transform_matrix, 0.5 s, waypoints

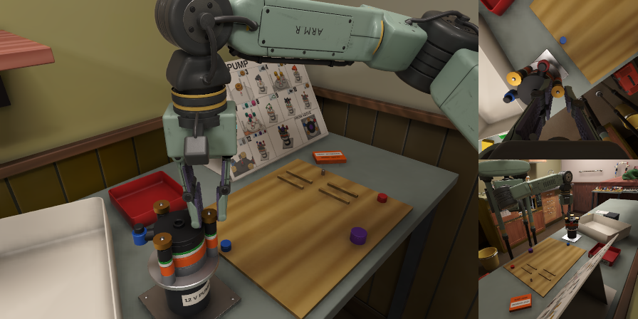R 567 260 959, 0 0 -100, -34 -94 0, 21. Base. Camera 200 349 1237, 83 -31 -47, -36 -93 -2
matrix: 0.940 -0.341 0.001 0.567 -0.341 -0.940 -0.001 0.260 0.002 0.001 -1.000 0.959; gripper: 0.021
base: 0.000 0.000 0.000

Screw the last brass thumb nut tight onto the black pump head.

matrix: 0.199 -0.980 -0.001 0.566 -0.980 -0.199 -0.001 0.261 0.001 0.001 -1.000 0.962; gripper: 0.013
